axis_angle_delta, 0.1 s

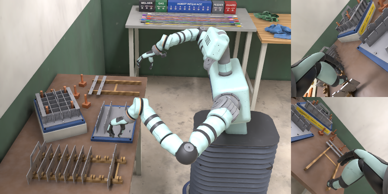R 496 -320 168, 14 0 -99, 99 0 14, 52, tips 13 7 105, 18 72 105, 3 72 105. L 582 287 118, 10 1 -100, -99 -3 -10, 14, tips 13 -26 104, 18 -53 105, 3 -52 106. Base. Camera 353 1553 1105, 6 -85 -52, -100 -8 0

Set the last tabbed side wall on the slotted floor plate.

right rotation: -0.85 0.42 -0.32 0.1; gripper: 5.2; thumb: 0.0 0.0 0.0; index: 0.0 0.0 0.0; middle: 0.0 0.0 0.0
left position: 0.0 5.0 0.0; rotation: -0.65 0.52 0.56 0.9; gripper: 1.4; thumb: 0.0 0.1 0.0; middle: 0.0 0.0 0.0
base: 0.0 0.0 0.0
